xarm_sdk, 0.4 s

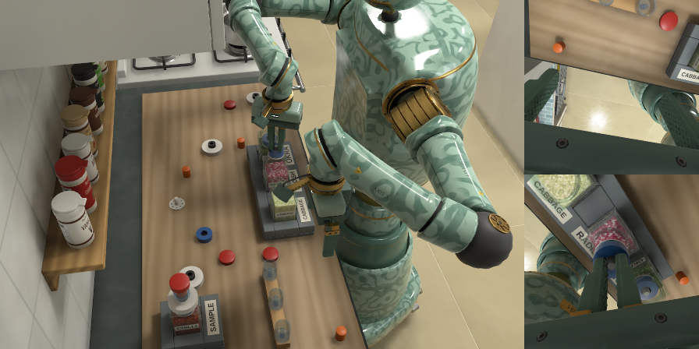R 330 88 184, 0 1 -100, 92 -39 0, 11. L 301 396 241, -1 0 -100, 0 -100 0, 110. Base. Camera 517 1011 1037, -11 -69 -71, -99 16 0
right.set_servo_cartesian([330.2, 88.2, 184.0, 180.0, -0.4, 67.0])
right.set_gripper_position(82)
left.set_servo_cartesian([300.9, 396.5, 240.6, -179.9, 0.4, 0.0])
left.set_gripper_position(850)
base.move(0.0, 0.0, 0.0)

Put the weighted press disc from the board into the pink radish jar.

right.set_servo_cartesian([329.8, 89.0, 155.2, 180.0, -0.5, 67.0])
right.set_gripper_position(1)
left.set_servo_cartesian([300.8, 396.3, 240.6, -179.9, 0.4, 0.0])
base.move(0.1, 0.1, 0.0)
